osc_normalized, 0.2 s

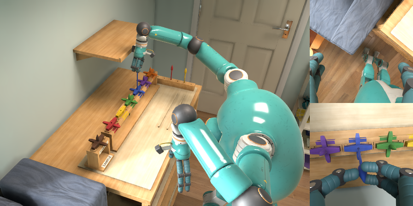R 547 -400 257, 11 7 -99, 23 97 9, 3, tips 0 -12 129, 12 8 130, -12 9 131. L 301 300 292, 0 0 -100, 34 -94 0, 126, tips 0 75 145, 12 -74 147, -12 -74 147. Base. Camera 334 991 1063, 6 -81 -59, -99 -11 4

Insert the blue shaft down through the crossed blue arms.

[0.000, -0.001, -0.017, 0.000, 0.000, 0.000, 1.00, 0.000, 0.000, 0.000, 0.000, 0.000, 0.000, 0.000, 0.000, 0.000, 0.000, 0.000, 0.000, 0.000, 0.000, 0.000, -1.00, 0.000, 0.000, 0.000, 0.000, 0.000, 0.000, 0.000, 0.000, 0.000, 0.000, 0.000, 0.000]
